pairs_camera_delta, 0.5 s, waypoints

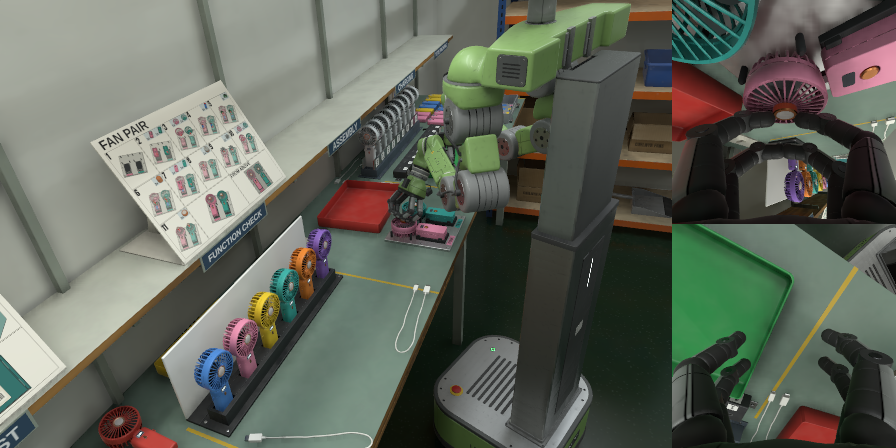R 447 -230 1909, 10 85 51, 6 51 -86, 84, tips 18 -50 147, 18 50 147, -18 50 147, -18 -50 147. L 205 -14 1618, -40 91 12, 56 35 -75, 18, tips 18 17 130, 18 -17 130, -18 -5 127, -18 5 127. Base. Camera 913, -10 -85 -51

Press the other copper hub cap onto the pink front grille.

R: position x=+0 y=+1 z=+1 grip=-1 thumb thumb_x=+0 thumb_y=+0 thumb_z=+0 index index_x=+0 index_y=+0 index_z=+0 middle middle_x=+0 middle_y=+1 middle_z=+0 ring ring_x=+0 ring_y=+0 ring_z=+0 | L: position x=+2 y=+16 z=+5 rotation rx=+0.5 ry=-0.4 rz=+0.2 grip=-15 thumb thumb_x=+0 thumb_y=-18 thumb_z=-11 index index_x=+0 index_y=+26 index_z=-17 middle middle_x=+0 middle_y=+16 middle_z=-12 ring ring_x=+0 ring_y=-16 ring_z=-12 | base forward=+0 left=+0 turn_left=+0.0
